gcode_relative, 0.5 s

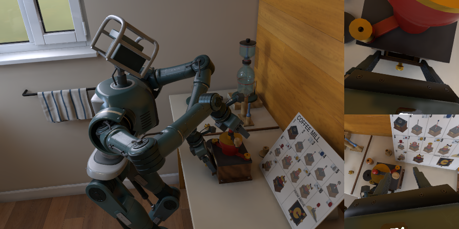R 509 -112 284, 50 40 -77, 62 -78 1, 60. L 392 -14 52, 45 13 -89, 27 -96 -1, 105. Base. Camera 479 -1116 933, -19 85 -50, 98 18 -6

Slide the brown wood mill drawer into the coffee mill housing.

T2 G91 G1 X-0.1 Y-0.3 Z0.0 A0.0 B0.1 C0.0 S110.0
